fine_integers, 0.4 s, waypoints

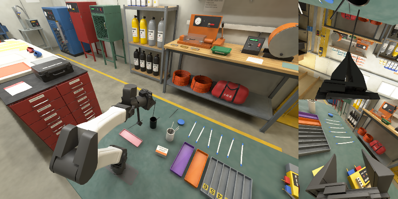R 311 -364 114, 66 69 -30, 71 -43 56, 75. L 396 283 179, 92 -32 -24, 31 95 -8, 2. Camera -86 42 656, 67 38 -64, 49 -87 0
31116,-36429,11368,-18408,-16097,-17875,7500,39587,28345,17934,2360,18028,-2964,160

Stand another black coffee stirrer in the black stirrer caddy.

31121,-36421,11373,-18403,-16100,-17875,7500,38282,27604,13434,2360,18028,-2964,0
